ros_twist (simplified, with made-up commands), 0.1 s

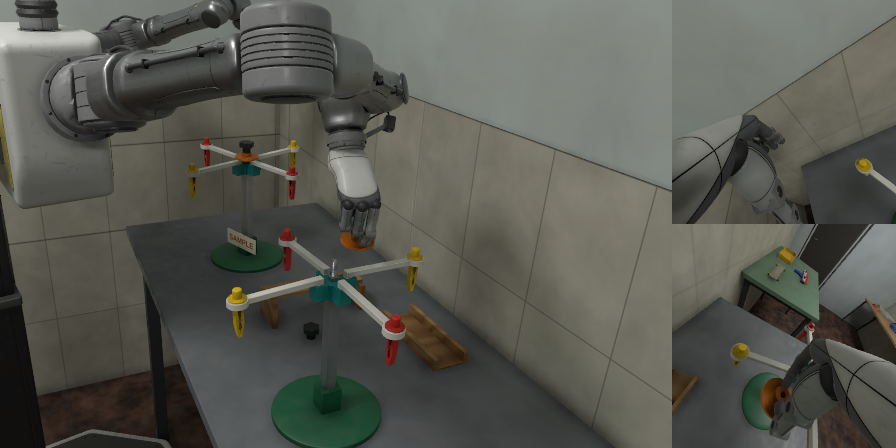R 407 -468 292, 7 15 -99, -37 -91 -17, 10, tips 16 31 122, 19 66 124, 7 48 70, -11 45 62. L 658 230 432, 0 0 -100, -100 0 0, 104, tips 9 10 133, 25 -112 135, 7 -113 135, -11 -113 131. Base. Camera -200 -1175 705, 57 72 -39, 80 -60 5

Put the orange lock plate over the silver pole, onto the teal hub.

right_twist: {linear: {x: -0.188, y: -0.124, z: 0.134}, angular: {x: 0.01, y: -0.10, z: -0.58}}
right_gripper: {position: 0.000}
right_thumb: {thumb_x: 0.000, thumb_y: 0.000, thumb_z: 0.000}
right_index: {index_x: 0.000, index_y: 0.000, index_z: 0.000}
right_middle: {middle_x: 0.000, middle_y: 0.000, middle_z: 0.000}
right_ring: {ring_x: 0.000, ring_y: 0.000, ring_z: 0.000}
left_twist: {linear: {x: 0.000, y: 0.000, z: 0.000}, angular: {x: 0.00, y: 0.00, z: 0.00}}
left_gripper: {position: 0.104}
left_thumb: {thumb_x: 0.000, thumb_y: 0.000, thumb_z: 0.000}
left_index: {index_x: 0.000, index_y: 0.000, index_z: 0.000}
left_middle: {middle_x: 0.000, middle_y: 0.000, middle_z: 0.000}
left_ring: {ring_x: 0.000, ring_y: 0.000, ring_z: 0.000}
cmd_vel: {linear: {x: 0.000, y: 0.000}, angular: {z: 0.00}}
